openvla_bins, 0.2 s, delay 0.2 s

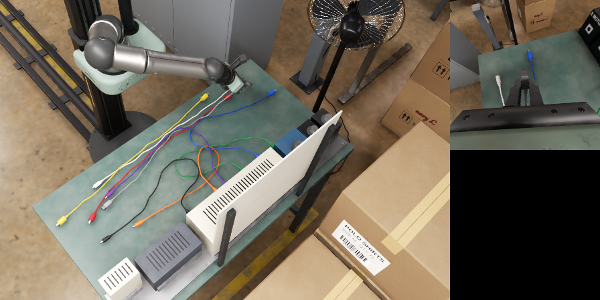R 73 -248 1679, 52 10 85, 51 76 -40, 14. Camera 2336, 7 -51 -86

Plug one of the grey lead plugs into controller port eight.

110 158 102 126 142 151 1
